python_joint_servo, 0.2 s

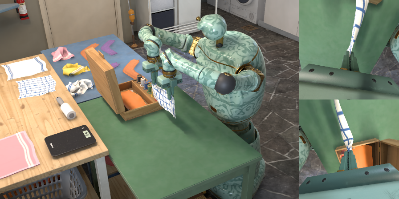R joints 130 24 -90 97 152 -118 25, 495 -71 1013, 1 1 -100, 100 -1 1, 3. L joints 130 29 -91 98 154 -121 22, 502 106 1014, -1 0 -100, -100 0 1, 2. Torso joints 181. Base. Camera 1265 1479 1966, -36 -77 -52, -89 46 -5
right.servo_j([2.273, 0.413, -1.572, 1.698, 2.658, -2.062, 0.441])
right.gripper.move(0.003)
left.servo_j([2.274, 0.502, -1.586, 1.708, 2.694, -2.103, 0.377])
left.gripper.move(0.002)
torso.move(0.181)
base.move(0.000, 0.000, 0.000)

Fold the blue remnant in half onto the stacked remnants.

right.servo_j([2.272, 0.414, -1.572, 1.699, 2.658, -2.062, 0.441])
right.gripper.move(0.006)
left.servo_j([2.274, 0.501, -1.587, 1.707, 2.694, -2.103, 0.377])
left.gripper.move(0.003)
base.move(-0.001, -0.059, 0.000)
